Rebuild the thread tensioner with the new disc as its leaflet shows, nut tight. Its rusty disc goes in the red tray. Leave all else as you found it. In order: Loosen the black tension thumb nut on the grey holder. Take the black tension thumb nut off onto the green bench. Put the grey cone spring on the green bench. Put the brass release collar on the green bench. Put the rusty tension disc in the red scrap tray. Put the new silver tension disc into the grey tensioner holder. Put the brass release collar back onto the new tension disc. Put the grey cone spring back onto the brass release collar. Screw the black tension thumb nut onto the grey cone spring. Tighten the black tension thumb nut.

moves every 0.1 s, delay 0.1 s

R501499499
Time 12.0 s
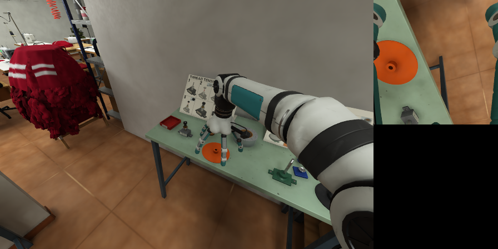C536 R532607356500600500403500524158t500410647i585472647m553573647r447573647l415472647e552536257 E515537

B502503500
B508509500
B516518500
B524527500
B530535500
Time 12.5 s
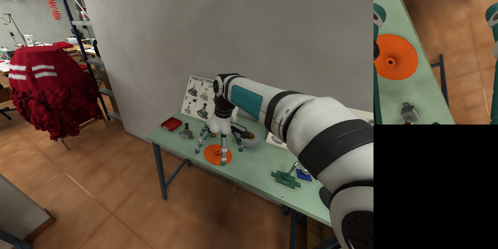C537 R531605360500600500403500525158t500410647i585472647m553573647r447573647l415472647e550533259 E515537

B535541500
B539545499
B542548499
B542549500
B541548500
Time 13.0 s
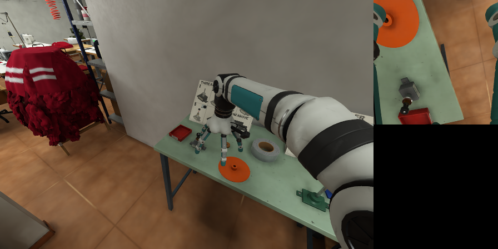C537 R526607359500600500403500525158t500410647i585472647m553573647r447573647l415472647e547535257 E515537

B539545500
B535541500
B530535500
B524527499
B516518500
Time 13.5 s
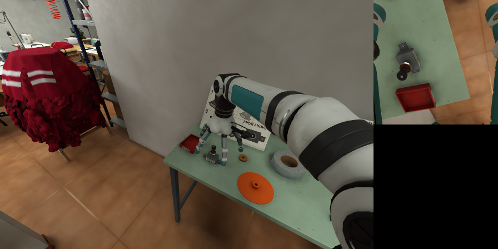C537 R529607362500600500403500526158t500410647i585472647m553573647r447573647l415472647e547535261 E515537

B508510500
hold
hold
hold
hold
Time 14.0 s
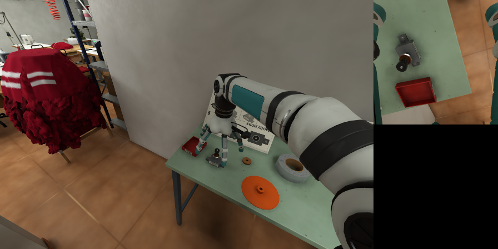C537 R534608358500600500403500525158t500410647i585472647m553573647r447573647l415472647e552536259 E515537

hold
hold
hold
E497500
E479503
E449507
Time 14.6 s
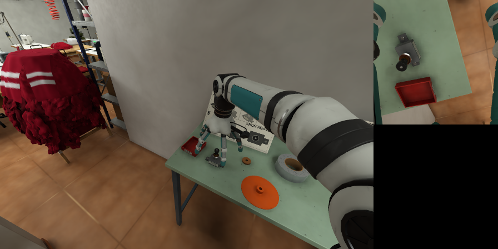C537 R533608359500600500403500525158t500410647i585472647m553573647r447573647l415472647e552536259 E514537

E417512
E399514
E401514
E424511
hold
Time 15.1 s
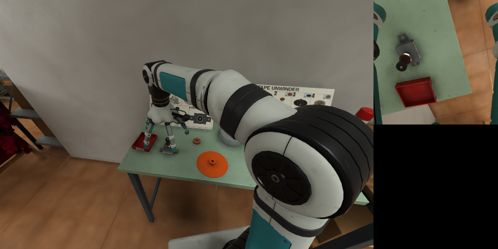C540 R473608358500600500401500485158t500410647i585472647m553573647r447573647l415472647e529536274 E489540

hold
hold
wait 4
Ri501500499l499500499
Ri508498496l492498496
Ri516495491l484495491
